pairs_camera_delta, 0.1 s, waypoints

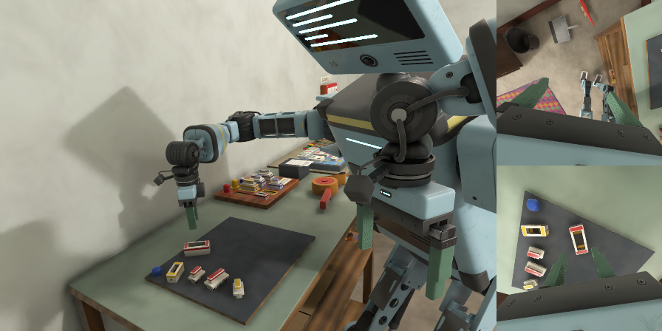R -162 164 932, 9 95 30, -6 -30 95, 46. L 202 131 429, 8 95 30, -36 -25 90, 110. Base. Camera 539, -9 -95 -30

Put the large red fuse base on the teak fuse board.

R: position x=+4 y=+41 z=+13 rotation rx=+0.1 ry=+0.7 rz=+0.2 | L: position x=+0 y=+0 z=+0 rotation rx=+0.0 ry=+0.1 rz=-0.1 | base forward=+0 left=+0 turn_left=+0.0
